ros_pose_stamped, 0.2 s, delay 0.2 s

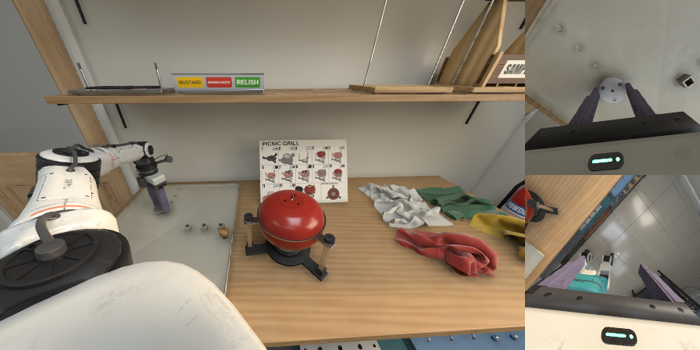R 336 -161 1258, 0 0 -100, 0 -100 0, 128. L 173 808 890, 0 0 -100, 31 -95 0, 62. Base. Head 50 30. Camera 128 70 1387, 56 66 -50, 77 -64 0
right_pose: {position: {x: 0.3362, y: -0.1611, z: 1.2579}, orientation: {x: 1.000, y: 0.000, z: 0.000, w: 0.000}}
right_gripper: {position: 0.1280}
left_pose: {position: {x: 0.1726, y: 0.8084, z: 0.8903}, orientation: {x: -0.988, y: -0.155, z: 0.000, w: 0.002}}
left_gripper: {position: 0.0621}
base: {forward: 0.0000, left: 0.0000, turn_left: 0.000}
head: {pan: 0.873, tilt: 0.522}

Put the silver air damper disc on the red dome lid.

right_pose: {position: {x: 0.3361, y: -0.1613, z: 1.2578}, orientation: {x: 1.000, y: 0.000, z: 0.000, w: 0.000}}
left_pose: {position: {x: 0.2096, y: 0.7484, z: 0.9338}, orientation: {x: -0.996, y: -0.090, z: 0.000, w: -0.001}}
left_gripper: {position: 0.0519}
base: {forward: -0.0001, left: 0.0000, turn_left: 0.000}
